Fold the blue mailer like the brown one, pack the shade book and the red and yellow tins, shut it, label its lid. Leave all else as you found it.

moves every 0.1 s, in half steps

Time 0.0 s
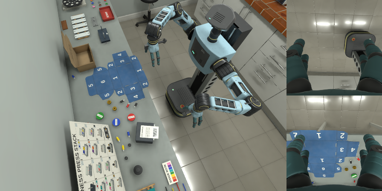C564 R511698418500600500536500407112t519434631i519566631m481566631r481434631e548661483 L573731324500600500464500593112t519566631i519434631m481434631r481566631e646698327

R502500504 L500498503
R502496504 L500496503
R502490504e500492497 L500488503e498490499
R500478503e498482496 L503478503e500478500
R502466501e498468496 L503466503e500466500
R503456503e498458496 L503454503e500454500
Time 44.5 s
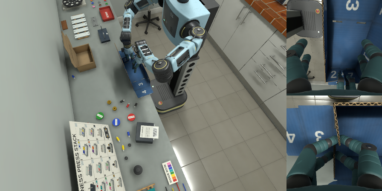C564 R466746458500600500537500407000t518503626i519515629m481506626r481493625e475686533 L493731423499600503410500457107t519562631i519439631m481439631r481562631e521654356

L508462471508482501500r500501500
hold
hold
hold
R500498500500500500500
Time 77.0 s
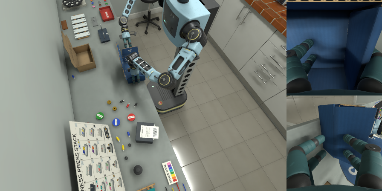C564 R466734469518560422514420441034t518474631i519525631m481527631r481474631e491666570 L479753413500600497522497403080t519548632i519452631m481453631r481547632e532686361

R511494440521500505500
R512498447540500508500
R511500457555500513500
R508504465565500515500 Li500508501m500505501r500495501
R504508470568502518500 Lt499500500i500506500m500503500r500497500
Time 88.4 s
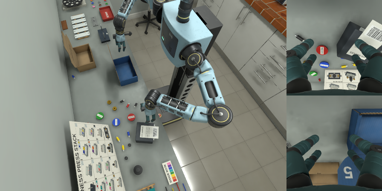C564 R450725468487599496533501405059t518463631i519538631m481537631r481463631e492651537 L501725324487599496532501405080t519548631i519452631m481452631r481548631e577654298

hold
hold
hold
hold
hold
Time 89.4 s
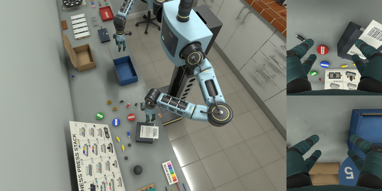C564 R450725469487599496533500405059t518463631i519538631m481537631r481463631e492651537 L501725326487599496532500405080t519548631i519452631m481452631r481548631e577654298

hold
hold
L523500453504474499500t500505500i500495500m500495500r500505500
L542498405507446498500
L559498364510424497500i500496500
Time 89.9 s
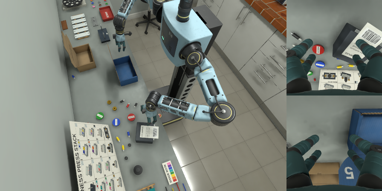C564 R450725469487599496533500405059t518463631i519538631m481537631r481463631e492651537 L504725320488599496542502409086t519551631i519449631m481449631r481551631e581651299

L564498351510418495500t500501500
L565500347510416495500
L564500349510416495500
L564500349508414494500
L564502349506414496500
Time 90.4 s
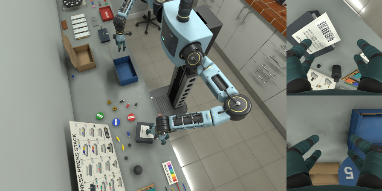C564 R450725469487599496533500405059t518463631i519538631m481537631r481463631e491651537 L516725289493600498586505449088t519552631i519448631m481448631r481553631e591642302

L564504349504416495500
L564504349505416493500
L564504349505416493500
L564508351503418492500
L556530371500430494500
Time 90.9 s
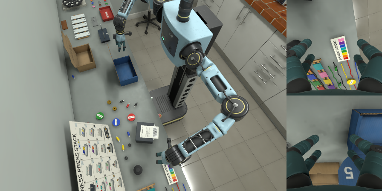C564 R450725469487599496533500405059t518463631i519538631m481537631r481463631e491651537 L529726257497600500600503507088t519552631i519448631m481448631r481553631e588644301

L544556399499446496500
L526578444499466497500
L511582481
L501562503
hold
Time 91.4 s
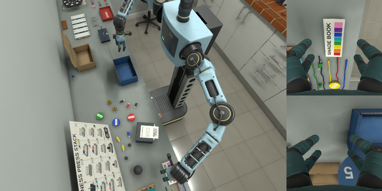C564 R450725469487599496533500405059t518463631i519538631m481537631r481463631e492651537 L535739244499600501595500532088t519552631i519448631m481448631r481553631e580653299

hold
L501502504
hold
hold
L502514494t500495500i500505500m500505500r500496500
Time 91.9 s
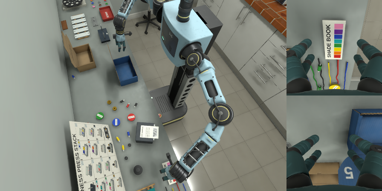C564 R450725469487599496533500405059t518463631i519538631m481537631r481463631e491651537 L535741245499600500595500532088t519552631i519448631m481448631r481553631e579654299

L503528486
L502542488t500495500i500505500m500505500r500496500
L502548494t500495500i500505500m500505500r500496500
L502550501498502499500t500495500i500505500m500505500r500496500
L502548501t500495500i500505500m500505500r500496500
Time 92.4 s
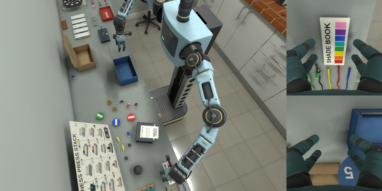C564 R450725469487599496533500405059t518463631i519538631m481537631r481463631e491651537 L535750243500600500595500531073t519544631i519455631m481455631r481547631e575659298

L501534503t500495500i500505500m500505500r500496500
Lt500495500i500505500m500505500r500496500
Lt500495500i500505500m500505500r500496500
Lt500495500i500505500m500505500r500496500
Lt500495500i500505500m500505500r500495500
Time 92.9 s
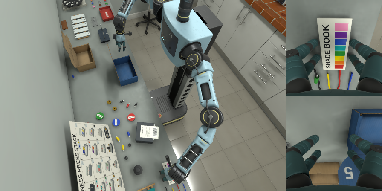C564 R450725469487599496533500405059t518463631i519538631m481537631r481463631e492651537 L535754243500600500595500531060t519537631i519461631m481461631r481542631e573662299

Lt500495500i500505500m500505500
Lt500495500i500505500m500505500r500495500
Lt500499500i500505500m500505500r500495500
Li500499500m500501500r500495500
Li500499500m500499500r500495500
Li500501500m500501500r500499500
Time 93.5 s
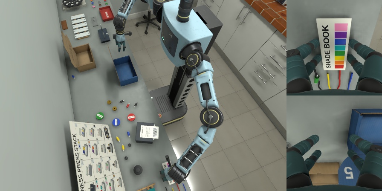C564 R450725469487599496533500405059t518463631i519538631m481537631r481463631e492651537 L535754243500600500595500531054t519535631i519464631m481465631r481536631e573662299

Lt500493499i500512499m500511499r500491499
Lt500487498i500521496m500521496r500483497
Lt500484496i500526493m500526493r500476494
Li500525494
Li500524494m500524494
hold
hold
L501496503
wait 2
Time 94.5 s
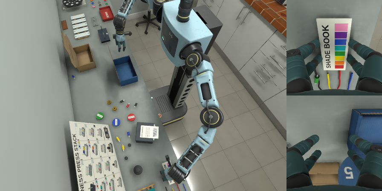C564 R450725469487599496533500405059t518463631i519538631m481537631r481463631e492651537 L535753243500600500595500531050t519533630i519467631m481467631r481534631e573662299

hold
L501470503
L502440501
L505396491
L505370491500502500500
L491372526500522500500
